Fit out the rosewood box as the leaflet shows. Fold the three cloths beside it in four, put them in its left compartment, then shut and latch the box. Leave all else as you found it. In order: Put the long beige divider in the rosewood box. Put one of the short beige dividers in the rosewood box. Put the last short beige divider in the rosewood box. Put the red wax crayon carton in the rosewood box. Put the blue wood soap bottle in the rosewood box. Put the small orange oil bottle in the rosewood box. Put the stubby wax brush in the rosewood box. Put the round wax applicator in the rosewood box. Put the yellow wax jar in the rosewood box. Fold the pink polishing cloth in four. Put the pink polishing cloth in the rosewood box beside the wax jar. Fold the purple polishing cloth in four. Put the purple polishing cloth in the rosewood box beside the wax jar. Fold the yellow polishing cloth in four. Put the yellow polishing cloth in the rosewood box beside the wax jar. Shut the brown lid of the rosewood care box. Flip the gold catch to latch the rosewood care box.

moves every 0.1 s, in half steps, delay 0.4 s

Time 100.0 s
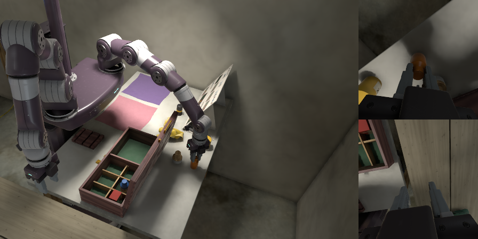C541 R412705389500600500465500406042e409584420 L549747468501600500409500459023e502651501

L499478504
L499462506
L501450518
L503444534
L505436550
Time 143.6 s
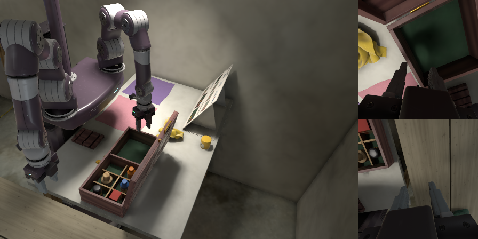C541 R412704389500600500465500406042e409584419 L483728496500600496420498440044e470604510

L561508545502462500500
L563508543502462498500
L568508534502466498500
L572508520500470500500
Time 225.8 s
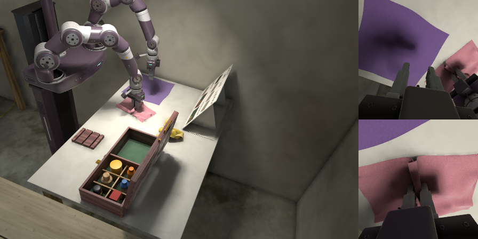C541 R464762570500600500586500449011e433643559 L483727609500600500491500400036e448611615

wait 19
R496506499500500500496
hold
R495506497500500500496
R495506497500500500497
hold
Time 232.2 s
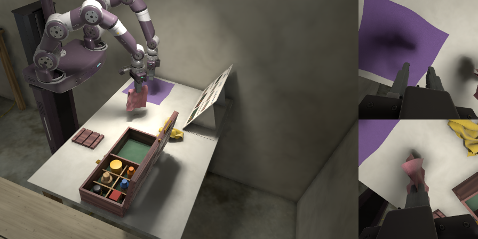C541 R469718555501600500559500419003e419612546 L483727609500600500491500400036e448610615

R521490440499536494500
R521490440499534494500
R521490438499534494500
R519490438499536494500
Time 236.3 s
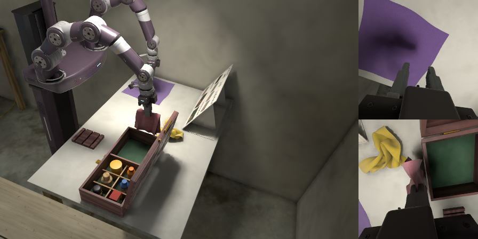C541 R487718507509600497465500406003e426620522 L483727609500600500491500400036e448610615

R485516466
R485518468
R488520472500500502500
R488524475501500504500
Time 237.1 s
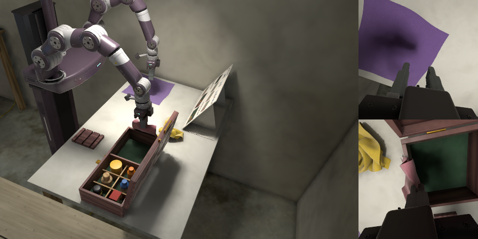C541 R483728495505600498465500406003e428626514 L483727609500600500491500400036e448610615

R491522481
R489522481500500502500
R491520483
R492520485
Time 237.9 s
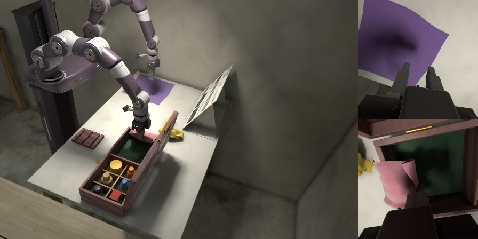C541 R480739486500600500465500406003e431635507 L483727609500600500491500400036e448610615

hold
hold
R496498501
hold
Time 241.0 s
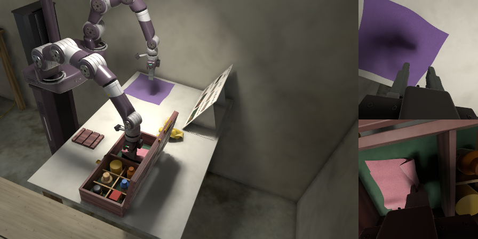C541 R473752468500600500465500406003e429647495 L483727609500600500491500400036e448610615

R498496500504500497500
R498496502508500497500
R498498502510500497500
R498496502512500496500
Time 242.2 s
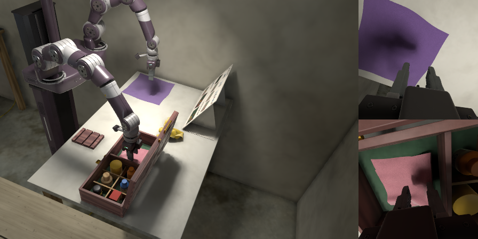C541 R473750468503600506465507407034e428646493 L483727608500600500491500400036e448610615

R493450521
R494448525500500500500
R492448529
R491452532
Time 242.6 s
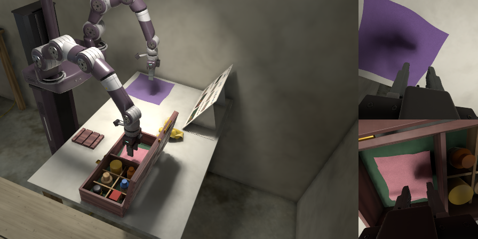C541 R472743468501600501465501406034e427640496 L483727609500600500491500400036e448610615

R488460542500500498500
R484468555499500494500
R481472562499500494500
R481474562499500494500
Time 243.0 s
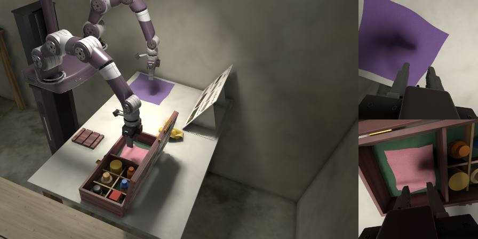C541 R471732473500600499465500406034e425630501 L483727609500600500491500400036e448610615

R484478553499500494500
R486482543499500496500
R491490524
hold
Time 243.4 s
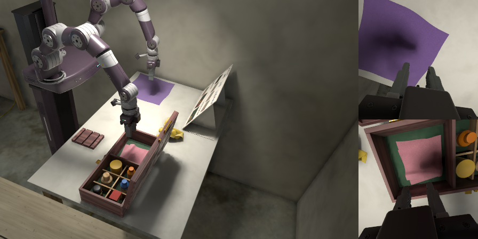C541 R468725483504600498465500406034e421620508 L483727609500600500491500400036e448610615

hold
hold
R494498501500496500508 L496500501500506500540
R488498504500490500500 L492504499500514500540
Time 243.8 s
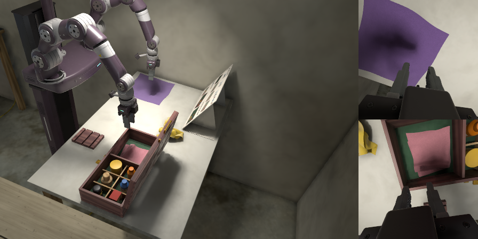C541 R466722492507600497465500406034e417614513 L483727609500600500491500400036e448610615

R483500507500484502500 L490510498500526500540
R479502509498480502500 L489512496500532500517
R477502509498476502500 L489512496500536500500
R475504510500476502500 L487512496500536500500
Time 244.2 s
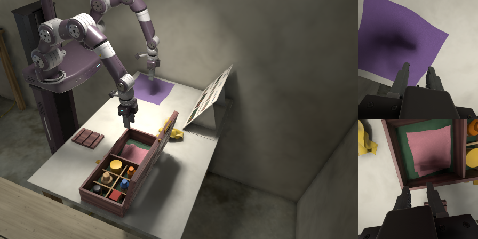C541 R466722492506600498466500406038e417615513 L483727609500600500489500401040e448610615

R475502508500476502500 L485514496500536498500
R475502508500476502500 L487514496500536498500
R477502508500476502500 L488514498500536500500
R477504509501476504500 L488514498500536500500
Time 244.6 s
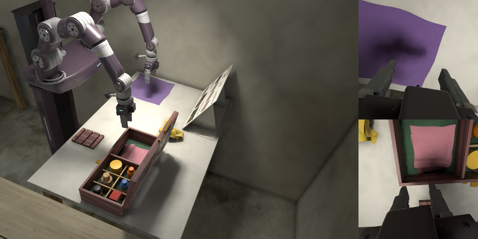C541 R462723494506600498480499402042e416613514 L481730608500600500468500405089e449612614

R477504509499476504500 L487514496500536500500
R475502510498476502500 L487514496500536500500
R475502510500476502500 L485514496500536500500
R475502508500476502500 L485512496500536500500
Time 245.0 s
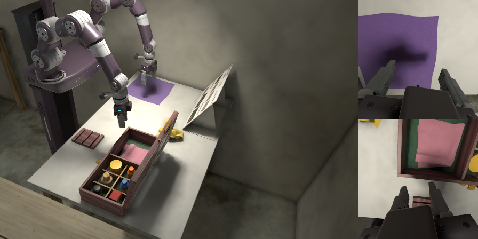C541 R457723495505600499497499400042e414612514 L479733607500600500444500417089e450613613

R475504508500476502500 L487512496500536500500
R477502509500476502500 L488514498500536500500
R477502509500478502500 L488514498500536498500
R477502509498478502500 L487514496500536498500
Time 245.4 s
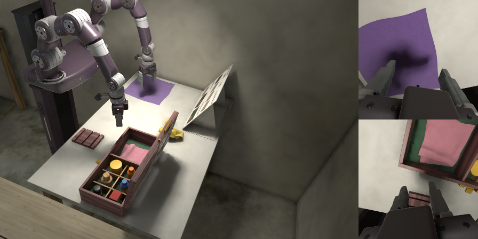C541 R453724497503600499515499401042e412611515 L477736606500600500424500434089e451615612

R477504509498476502500 L487514496500536500500
R479506509500476502500 L487516496502536500500
R483508509500476502500 L489520496500536500500
R485510506500476500500 L491522495500536500500
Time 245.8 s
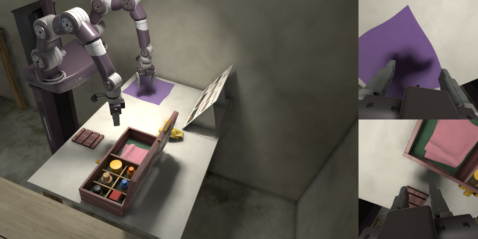C541 R448725499502600500531500405042e411610515 L474740605500600500410500457089e452617611

R487510508500476500500 L490524498500534500500
R487510508500476500500 L489524496500536498500
R487510508500476500500 L489524496500536498500
R487510508500476500500 L489524496500536500500
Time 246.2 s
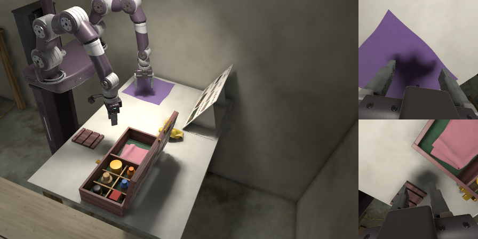C541 R444727500500600500548500412042e410610516 L472743604500600500402500482089e453620609

R487510508500476500500 L489524496500536500500
R487510508500476500500 L491524497500534500500
R487510508500478500500 L491522497500526500500
R485510508500476500500e504504499 L494522499500516500500e502522498
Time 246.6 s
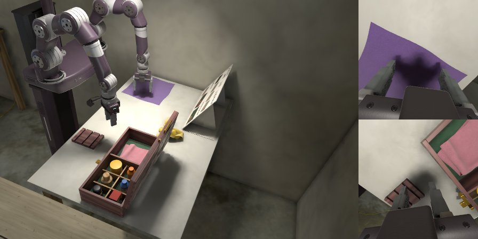C541 R441729502500600500562500422042e410611516 L470749603500600500400500508089e455624608

R485510508500476500500e504502499 L496522501500508498500e498524500
R487510508500476500500e506502499 L496520501e500522500
R489510508500476500500e508502499 L498516500e500518500
R487512506500476500500e508502499 L500514500e500516500
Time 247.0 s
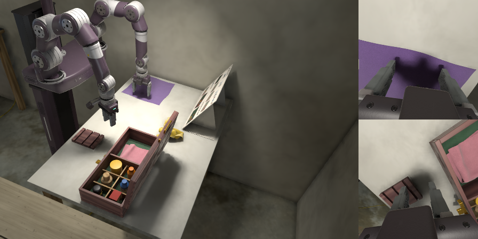C541 R439732503500600500575500434042e411611516 L469754602499600500405499532089e457629606

R487512506500476500500e506504497 L498512500e498514502
R487510508500478500500e506504499 L498508500e496512503
R489506508500482500500 L498504500
R493504505500488500500 L498504502
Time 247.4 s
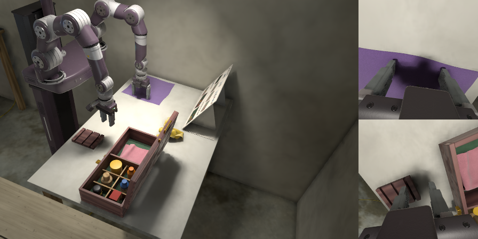C541 R437734505500600500586500448042e412612516 L469759602500600500406500535089e457633606

R494502503500494500500
hold
hold
hold
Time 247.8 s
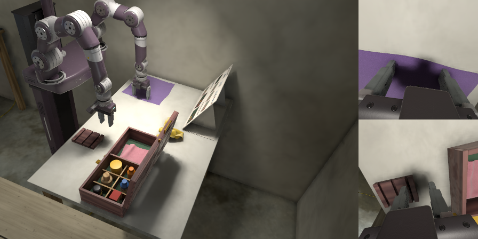C541 R434736506500600500593500462042e413613515 L469761602500600500406500535088e456636606

hold
L498504498
L497504494
L495504493
L494504489
L494504485
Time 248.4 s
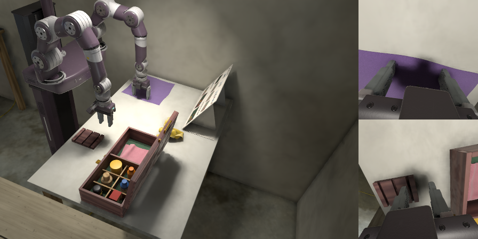C541 R434737507500600501594500465042e413613515 L469761602500600500406499535088e457636606

L491504481
L488504475
L487504470
L485504468
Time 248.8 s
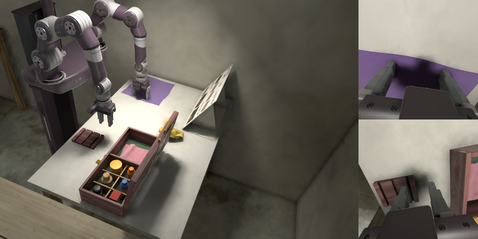C541 R434737507500600500594500465042e413613515 L468761601500600501406499535089e456636605

L485504468
L485504466
L487504466
L488504472
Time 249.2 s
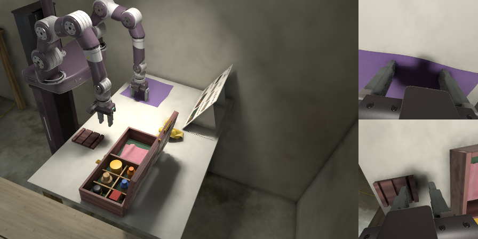C541 R434737507500600500594500465042e413613515 L466761596500600501406499535089e454636601

L491504481
L494504489
hold
hold
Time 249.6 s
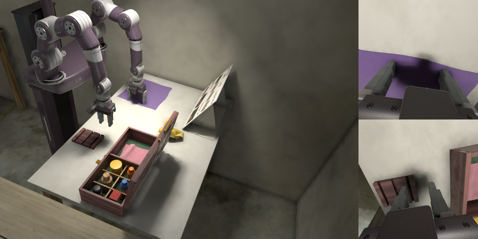C541 R434737507500600500594500465042e413613515 L464761589500600501406499535089e451636595

hold
L497504496
L495504491
L491504479
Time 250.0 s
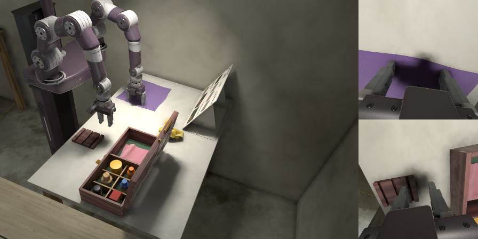C541 R434737507500600501594500465042e413613515 L463761586500600501406499535089e450636593

L487504470
L484504458
L481504452
L478504449
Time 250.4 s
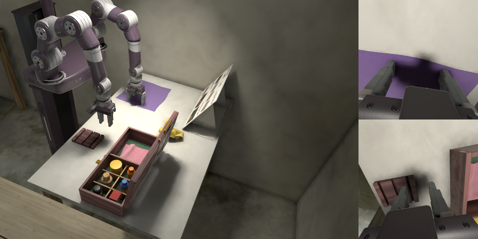C541 R434737507500600501594500465042e413613515 L462761586500600501406499535089e450636593

L478504449
L478504449
L478504449
L478504449
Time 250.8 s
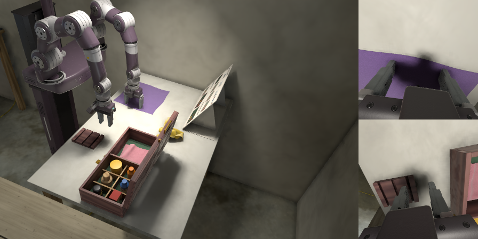C541 R434737507500600500594500465042e413613515 L459761578500600501406499535089e446636587

L480504448
L483504454
L484504462
L488504475
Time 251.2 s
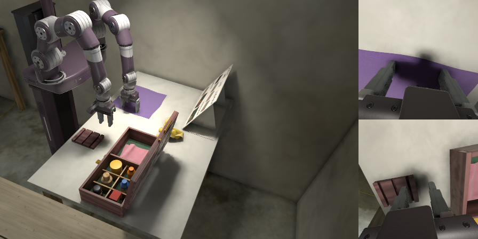C541 R434737507500600500594500465042e413613515 L455761567500600501406499535089e442637580

L494504485
hold
L498504498
hold
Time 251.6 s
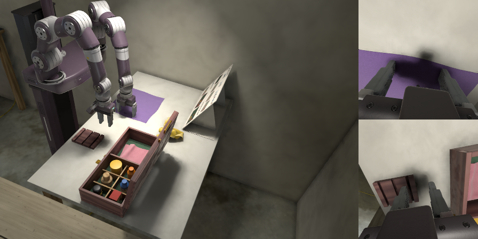C541 R434737506500600501594500465042e413613515 L452761558500600501406499535089e438638575

L498504500498500498500
hold
hold
L498496502
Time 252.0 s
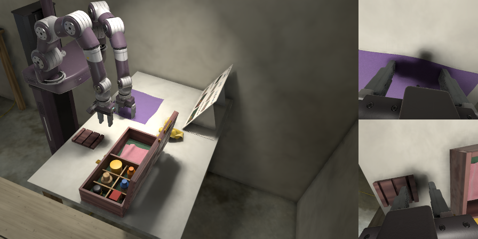C541 R434737507500600501594500465042e413613515 L451761556500600501406499535089e437639574

L498488502
L498482500
L500482500
L500488500500500500500
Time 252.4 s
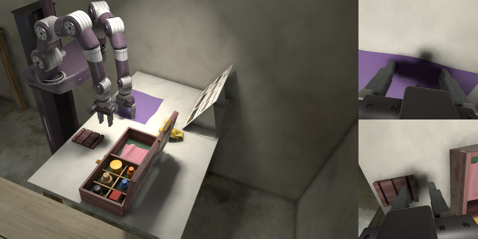C541 R434737507500600501594500465042e413613515 L451761555500600500406499535089e437639574

hold
L498498502
hold
L499498504500500500493
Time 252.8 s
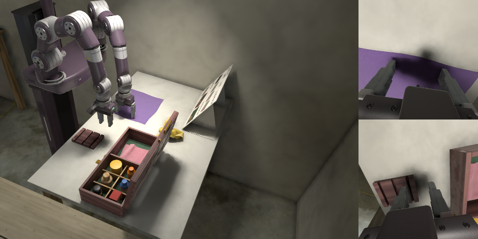C541 R434737506500600501594500465042e413613515 L451758555500600500406500535089e436636575

R501500506 L502492512
R502500512 L507482521500500500493
R505500521 L514470536
R509502531 L520462554500500500493
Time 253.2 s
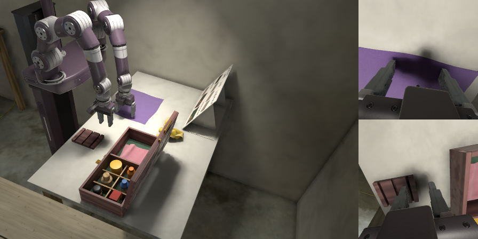C541 R434737506500600501594500465042e413613515 L451757555500600500406500535086e436636575

R513506545 L524464567
R516508556 L527474575500500500493
R520510566 L530482580
R523512573 L531488584502500500493
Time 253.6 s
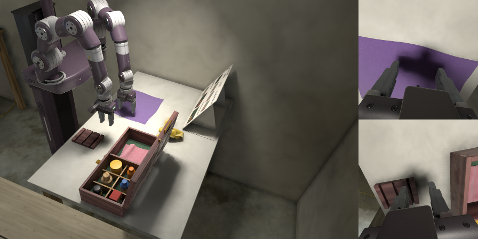C541 R435737509500600500594500465042e414613517 L453753561500600500406500535067e437632578

R525514575 L531490588
R525514575 L531490586502500500493
R523514575 L531490582
R523514573 L528494579502500498496
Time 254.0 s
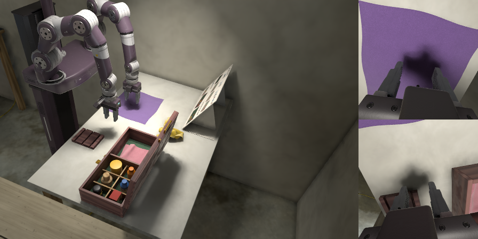C541 R439739521500600500594500465042e417615524 L459748576500600499406500535053e441626589

R520518568 L524500567
R519524562 L520508554
R519526558 L517512544
R518524552 L514512538
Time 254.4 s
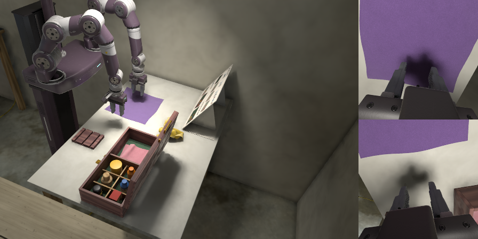C541 R444743536500600499594500465042e422618535 L466746593499600499406500535042e446623601

R512518541 L508508529
R506512527 L505506519502498500500
R500506514
L498500502
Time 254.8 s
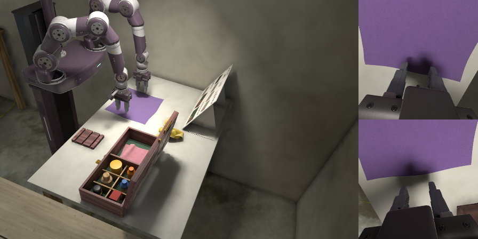C541 R448748549500600499594500465042e425624544 L470748604500600499406500535043e450624609

hold
hold
hold
hold
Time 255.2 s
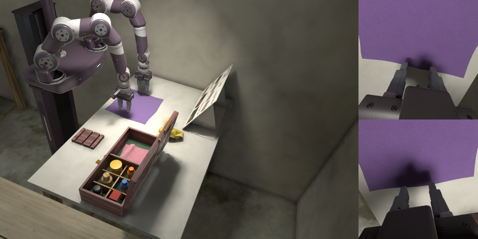C541 R450750554500600500594500465042e427627549 L471750608500600500406500534043e452626612

R500498498
hold
hold
hold
R498508498 L500506500
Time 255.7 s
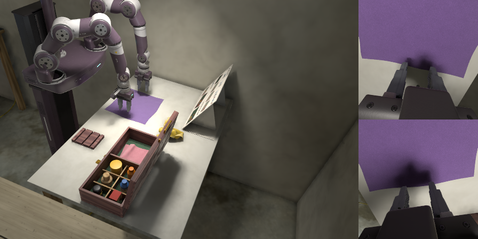C541 R450750554500600500594500465042e427627549 L471750608500600500406500534043e452626612

R500518498 L502516500
R500528498 L502528500
R499534496 L502532500
R499534496 L502530502
R498528498 L502526502
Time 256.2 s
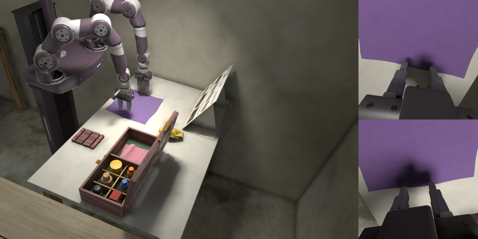C541 R450751554500600500594500465042e427627549 L471751608500600500406500535043e452626612

R498518500 L500518500
R498512498 L500512498
R500508498 L498508498
R498508498 L498508500
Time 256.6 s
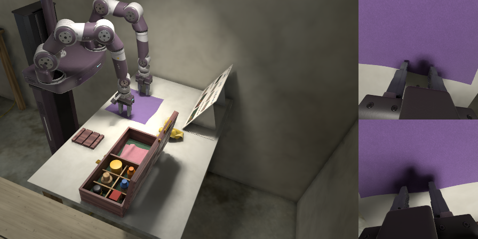C541 R450759553500600500594500465042e430633549 L472757608500600500406500534043e455632612

R498508500 L498506500
R498506500 L498504500
hold
hold
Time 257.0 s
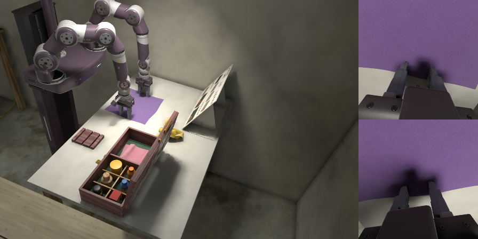C541 R450761553500600500594500465042e432636549 L472760608500600500406500534043e457635611

R498504500500500498497 L498504500500500500497
R498504500500500498508
R498504500500500500497 L500504498500500498497
hold
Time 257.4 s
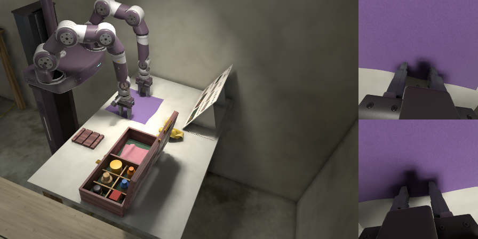C541 R450762553500600500594500465042e432637549 L472761608500600500406500535042e457636611

L500504500500500500497
R500504500500500498497
L498504498498500498497
R500504500500500500497
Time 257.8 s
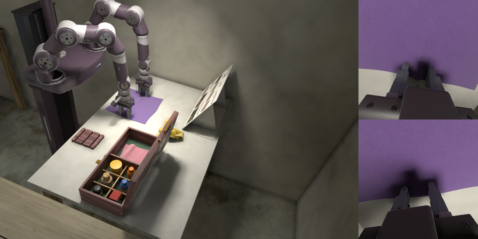C541 R450762553500600500594500465036e432637549 L472761608500600500406500535037e457636611

L498504500500500500497
R498504498502500498497
L500504498500500500497
R498504500500500500497
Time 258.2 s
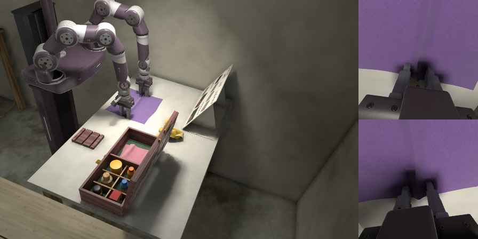C541 R450762553500600500594500465030e432637549 L472761608500600500406500535031e457636611

L500504500500500498497
R500504498500500500497
L500504500500500500497
R498504500500500498497
